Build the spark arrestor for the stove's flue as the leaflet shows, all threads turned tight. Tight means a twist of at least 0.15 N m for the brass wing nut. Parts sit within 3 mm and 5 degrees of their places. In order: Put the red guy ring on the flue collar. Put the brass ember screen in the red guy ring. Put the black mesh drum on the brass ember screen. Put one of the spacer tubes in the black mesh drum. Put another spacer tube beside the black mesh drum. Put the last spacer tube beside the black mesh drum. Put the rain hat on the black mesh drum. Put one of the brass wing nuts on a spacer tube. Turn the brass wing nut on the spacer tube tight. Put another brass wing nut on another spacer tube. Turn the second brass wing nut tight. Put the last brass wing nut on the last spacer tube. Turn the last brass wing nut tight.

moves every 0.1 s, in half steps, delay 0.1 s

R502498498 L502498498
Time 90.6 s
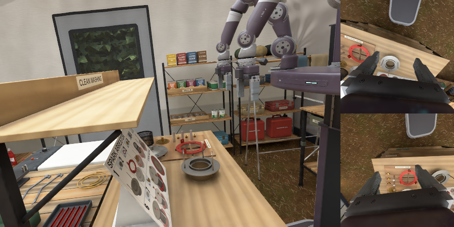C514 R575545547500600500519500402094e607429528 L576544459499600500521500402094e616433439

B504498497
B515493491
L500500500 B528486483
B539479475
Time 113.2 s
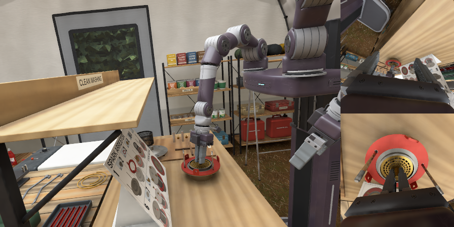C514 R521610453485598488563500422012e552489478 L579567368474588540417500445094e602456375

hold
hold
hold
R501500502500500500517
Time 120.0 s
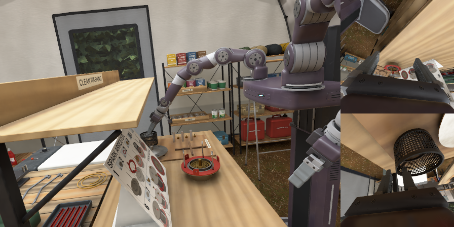C514 R455607568446583515473500404029e535511546 L580580368474588540417500445094e602468375

R502522501500500500500
R502510499
hold
hold
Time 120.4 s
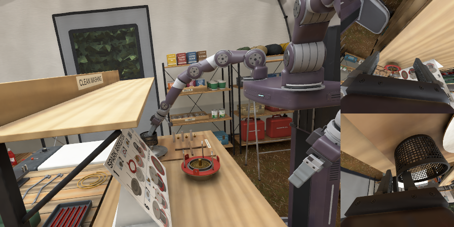C514 R455611568446583515473500404029e535514546 L579580368474588540417500445094e602468375

R502498501500500500470
hold
hold
hold
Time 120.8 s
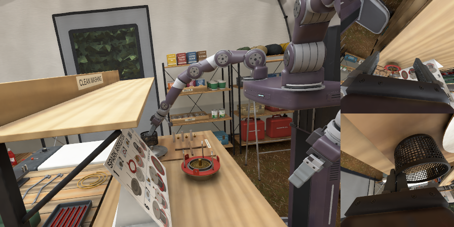C514 R455610568446583515473500404008e535514546 L580580368474588540417500445094e602468375

hold
hold
R501476502
R502450499
R505430495500498500500
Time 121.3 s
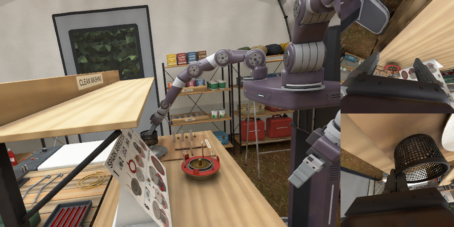C514 R455606568446583515473500404008e535509546 L579580368474588540417500445094e602468375

R510422485500496500500
R524432458502490499500
R536452432502486499500e524440467
R546464417502482499500
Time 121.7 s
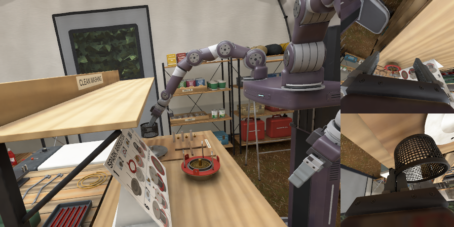C514 R460592560445582513480501402008e537493542 L579580368474588540417500445094e602468375

R552468407501480498500
R551466405501478498500
R552470401502478499500
R552470401500478500500
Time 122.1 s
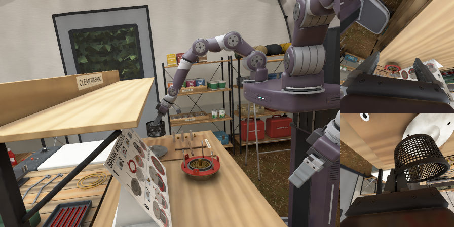C514 R471586540444582506495504400008e543481532 L580580368474588540417500445094e603468376

R552470401499478498500
R553470403499478498500
R553470403500478500500
R553470403498476501500
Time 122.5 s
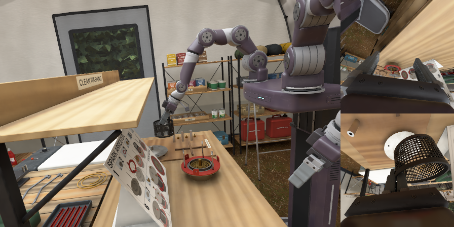C514 R482579519443582498511505401007e550472522 L579580368474588540417500445094e603468376

R553472403498476499500
R553472403498476499500
R557474402498476499500
R557480402496476499500
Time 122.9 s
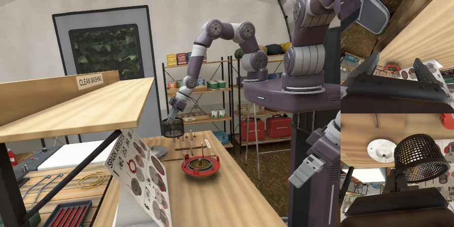C514 R491574501445583489525504403007e555467515 L579580368474588540417500445094e602468376

R557490402496476499500
R557496402496476499500
R557500402496476499500
R556504406496476499500
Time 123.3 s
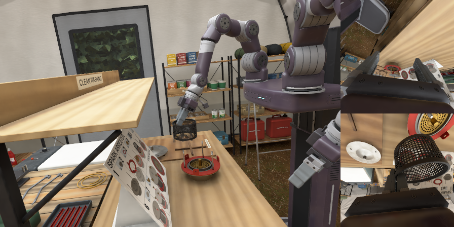C514 R504573477449583477543502410007e563463504 L580580368474588540417500445094e602468376

R550506416496480499500
R532512448498486499500
R514518475
R506522490
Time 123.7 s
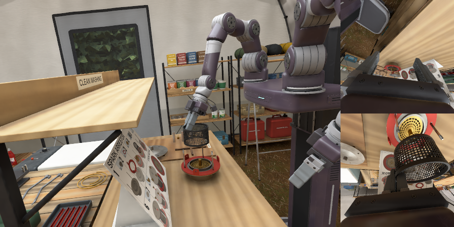C514 R511576465452583471552501415007e564465497 L580580368474588540417500445094e602468376

R505522495
R505522497500498500500
R507536496498496501500
R506564498
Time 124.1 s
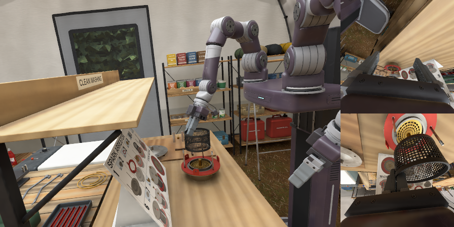C514 R512582463452583470554500416007e562470495 L580580368474588540417500445094e602468376

R502574499
R501560502
R503534503
R503512503
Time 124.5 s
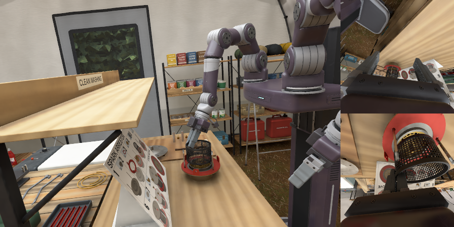C514 R512595463452582469554500416007e557481492 L579580368474588540417500445094e602468376

hold
hold
hold
hold
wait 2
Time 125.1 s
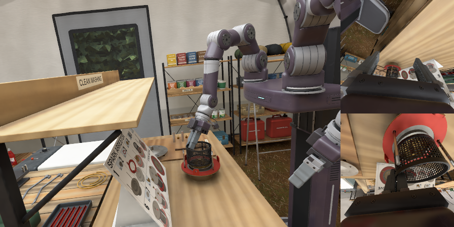C514 R512596463452582469554500416007e557482492 L579580368474588540417500445094e602468376

R502500501
R504504501502502499500
R506508500503502497500
R504508501
R505510503
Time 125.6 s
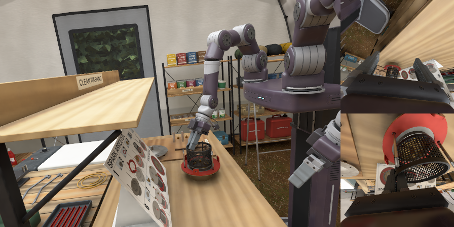C514 R512597463453583471553501415007e557483491 L580580368474588540417500445094e602468376

R503510503
R502510501
R502508501
R502508501
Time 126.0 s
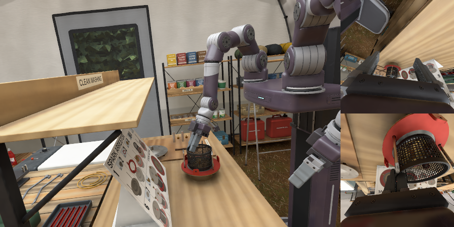C514 R513600463453584471553501415007e557485491 L579580368474588540417500445094e602468376

R501508502
hold
hold
R502500501501500502514
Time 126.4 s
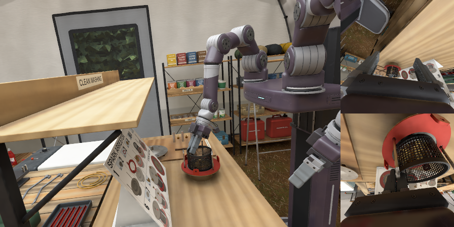C514 R513601463453584471553501415008e556486490 L580580368474588540417500445094e602468376

hold
hold
hold
R501492504
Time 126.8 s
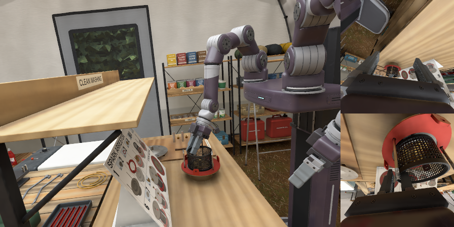C514 R513601463453583472553501415022e556487490 L580580368474588540417500445094e602468376

R501472504
R503452512499502498500
R504446536500512494500
R504452553501516489500
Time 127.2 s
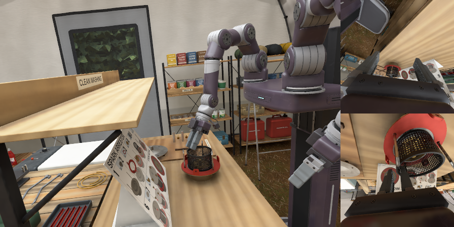C514 R513593466453584473550500413022e558478493 L580580368474588541417500445094e602468376

R502472537502510493500
R502490514501504498500
R501500502
hold
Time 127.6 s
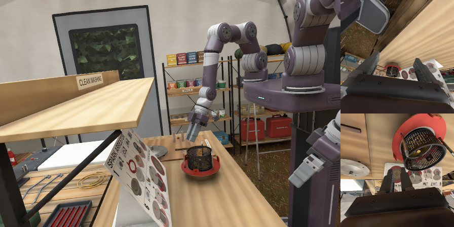C514 R513590471455586476546499411022e559474496 L580580368474588540417500445094e602468376

hold
hold
hold
hold
R503500512499504498512
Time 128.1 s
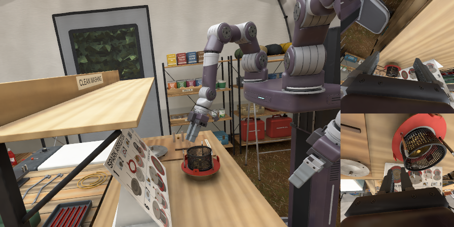C514 R513590471455586476546499411022e559474496 L580580368474588540417500445094e602468376

R506504552502516491500
R508508593504528482500
R509512609503534481500
R509516611503536481500
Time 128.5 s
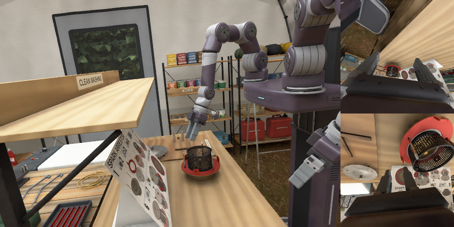C514 R514591481459589482536498407034e557473501 L580580367474588541417500445094e602468376

R511518611503538481500
R511516609503538481500
R511516609503536481500
R511518611503536481500
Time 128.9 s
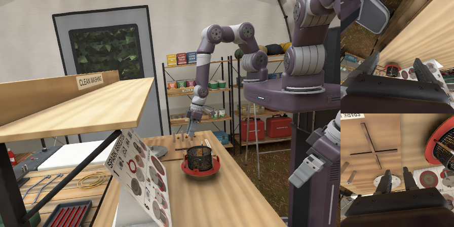C514 R516595507470595494506496400034e552473516 L580580368474588540417500445094e602468376

R512518613503538481500
R512516613501538479500
R513516610499536480500
R513516604499536482500
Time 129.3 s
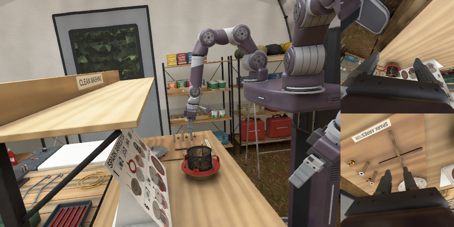C514 R518598529484599501478497402034e547475530 L580580368474588540417500445094e602469376

R513514586498530486500
R510510568499522488500
R507506556499518490500
R509508549500516492500
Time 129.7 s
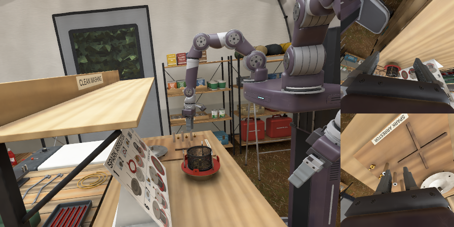C514 R520601546495600501459499409034e545478541 L579580368474588540417500445094e602469376

R507506542500514494500
R503504528501510496500
R503500512499504498500
hold
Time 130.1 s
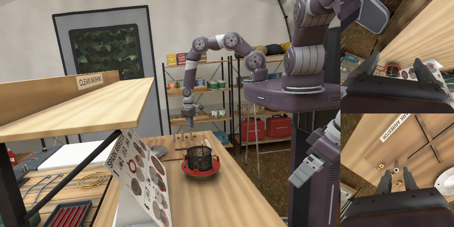C514 R521603553499600501451500413034e545480545 L579580368474588540417500445094e602468376

R501498502500500500500
hold
hold
R501510502
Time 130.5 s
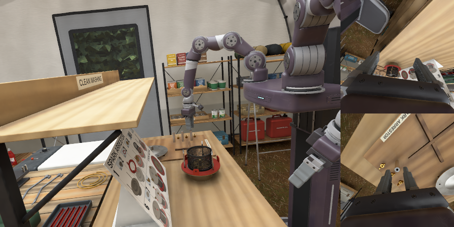C514 R521603553500600500451500413034e545480546 L579580368474588540417500445094e602468376

R501528502
R501538502
R501536502
R502524499
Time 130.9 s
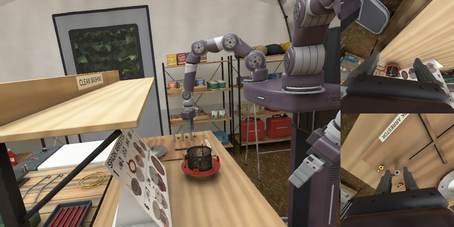C514 R521609553500600500451500413034e542486546 L579580368474588540417500445094e602468376

R502510499
hold
R502498501500500500466
hold
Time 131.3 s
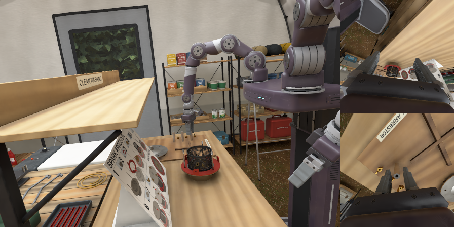C514 R521611553500600500451500413034e542488546 L580580368474588540417500445094e603468376

hold
hold
hold
hold
R502474499
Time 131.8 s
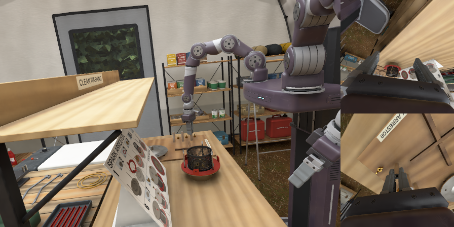C514 R521611553500600500451500413013e542488546 L579580368474588540417500445094e602468376

R501450496
R498442476500496500500
R493444450500490500500
R488450425500484500500
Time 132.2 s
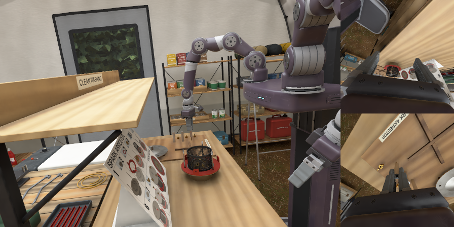C514 R520601550500600501453501412013e544478541 L580580368474588540417500445094e602468376

R485460407498482499500
R483466397498480499500
R482466395498478501500
R482464395498478501500
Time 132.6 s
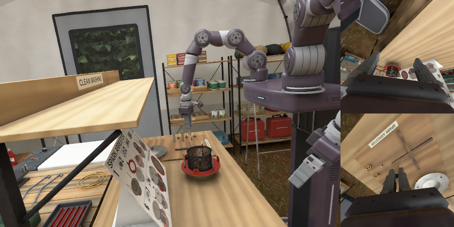C514 R517594532500600501464501407013e545473530 L579580368474588540417500445094e602468376

R485466396498480499500
R483466397498480499500
R483466397498480501500
R483464397498480501500
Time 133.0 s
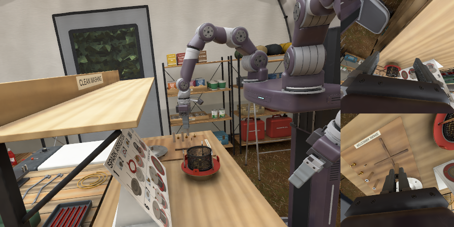C514 R512586507500600501481501402013e548468511 L579580368474588540417500445094e602468376

R485466398498478499500
R483466397498478499500
R483466397498480501500
R482472395498478501500
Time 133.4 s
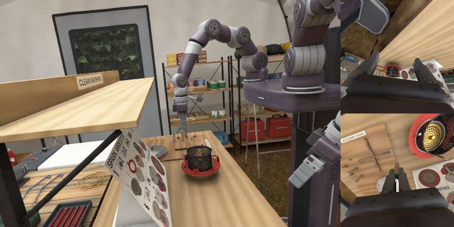C514 R508578484500600501496501400013e550468499 L580580368474588540417500445094e603468376

R482482395498478501500
R484494401498480501500
R486502409498482501500
R489506428498486501500
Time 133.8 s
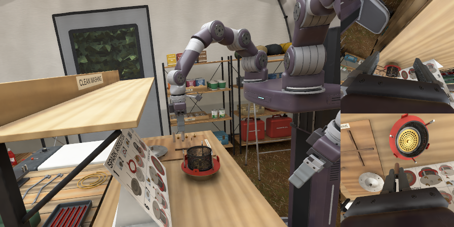C514 R504575462500600501512501401013e550475488 L579580368474588540417500445094e602468376

R492506455498490501500
R496504478
R500500494498498501500
hold
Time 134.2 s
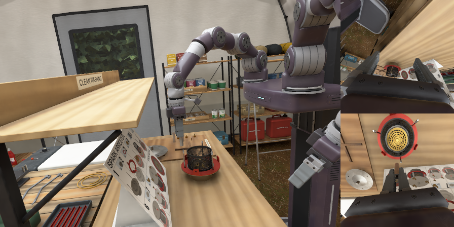C514 R502577453500600500518500402013e550480485 L579580368474588540417500445094e603468376

hold
hold
R501498504
hold
hold
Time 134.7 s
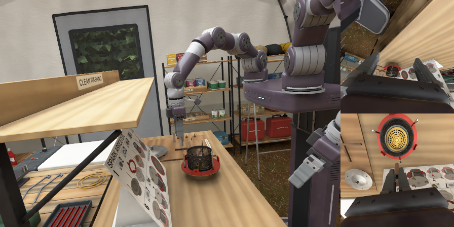C514 R502577453500600500518500402013e550479485 L579580368474588540417500445094e603468376

R503498503
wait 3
R504500499
R505504495
R506504492
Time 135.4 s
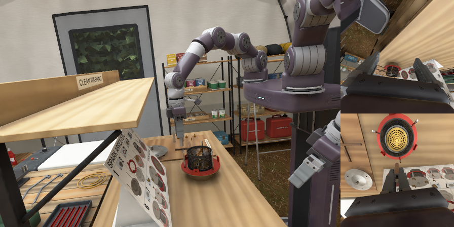C514 R503577453500600500518500402013e550480485 L580580368474588540417500445094e602468376

R506502492
R507502494
R507502494
R507504494
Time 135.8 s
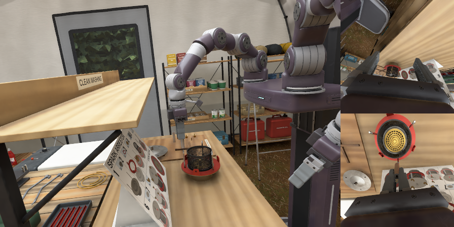C514 R504578451500600500518500402013e550481483 L580580368474588540417500445094e602468376

R503506497
R498508501
R497508503
R499508502501500502500
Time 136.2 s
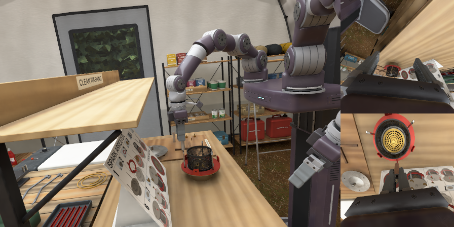C514 R503580450500600500518500402013e550483483 L579580368474588540417500445094e602468376

R502508501
R504506501
hold
hold
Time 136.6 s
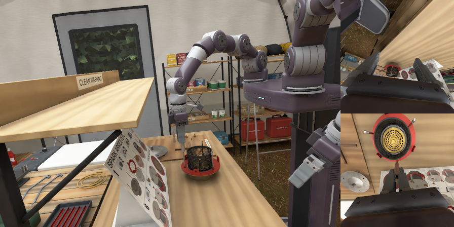C514 R503582450499600500518500402013e550484482 L580580368474588540417500445094e603468376

hold
R501504504
R501510504
R502514501
R502516501
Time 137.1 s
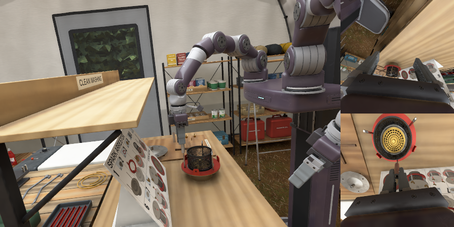C514 R503584450500600500518500402013e549485482 L579580368474588540417500445094e602468376

R502522501
R502528501
R502540501
R501546502
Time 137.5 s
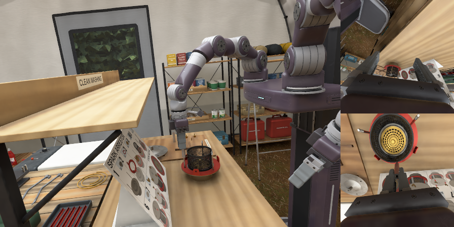C514 R503591450500600500518501402013e548490481 L580580368474588540417500445094e602468376

R501546504
R502540501
R502528501
R502516501
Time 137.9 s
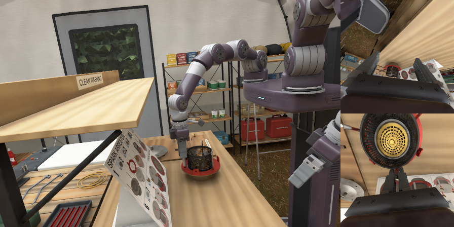C514 R503600450500600500518501402013e547497480 L579580368474588540417500445094e603468376

R503508503
hold
hold
R501500502500500500513
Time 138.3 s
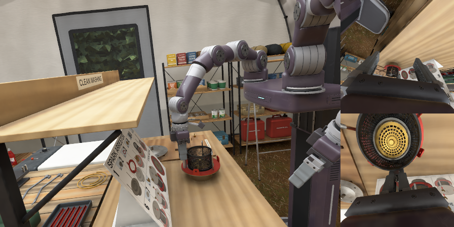C514 R503601450499600500518500402013e547498480 L580580368474588540417500445094e602468376

hold
hold
hold
R502484501
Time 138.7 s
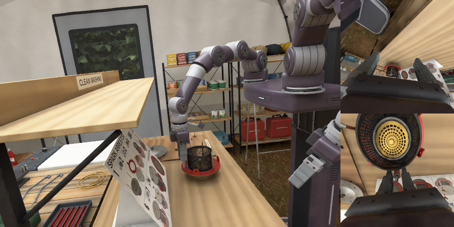C514 R503601450500600500518500402026e547499480 L579580368474588540417500445094e602468376

R502462501
R504440514
R503428534500502500500
R504444561500502500508
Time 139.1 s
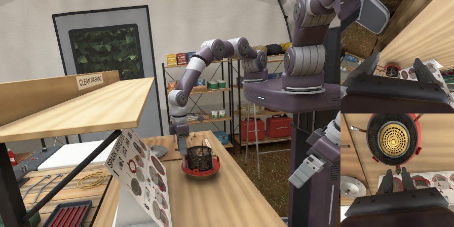C514 R503590453499600500518500402026e548488483 L580580368474588541417500445094e603468376

R505476590499502498500
R506504608499504498500
R507514612
R507516612502504499500
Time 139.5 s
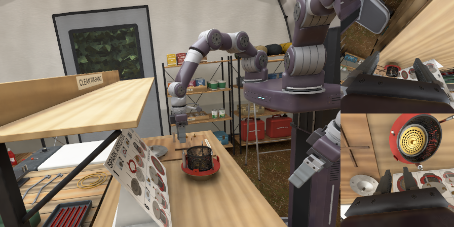C514 R505589474500600499516499401034e546479494 L579580368474588540417500445094e602468376

R507518610502504499500
R507518610502504499500
R507518612502504499500
R507518612500504500500
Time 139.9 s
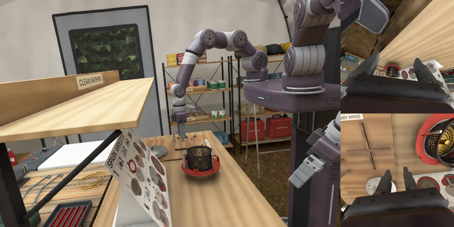C514 R506593498500600500512500401034e543478508 L580580368474588540417500445094e603468376

R507518612500504500500
R505518612
R505518611502504501500
R507518610
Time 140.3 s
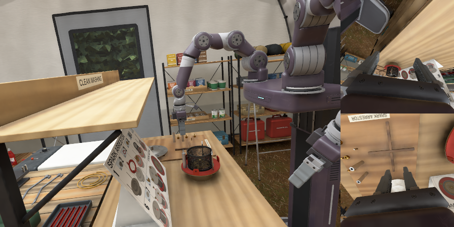C514 R507597521500600499510499400034e541479523 L579580368474588540417500445094e603468376

R507518612502504499500
R507516610502504499500
R505516604502504499500
R505514588
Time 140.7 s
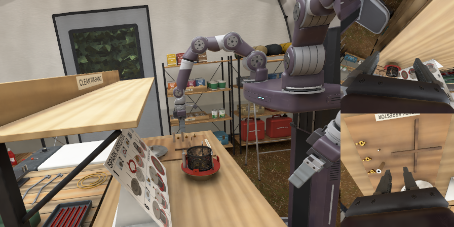C514 R508601544500600499507499400034e541482538 L580580368474588540417500445094e603469376

R504510563501502502500
R502506539
hold
hold
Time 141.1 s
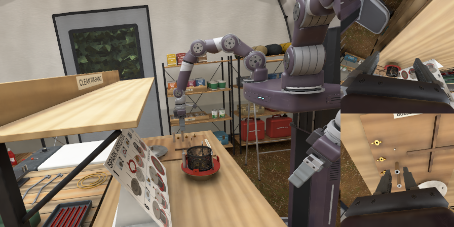C514 R509602553500600499506499400034e542484544 L580580368474588540417500445094e603468376

hold
hold
R502498501
hold
R502498499
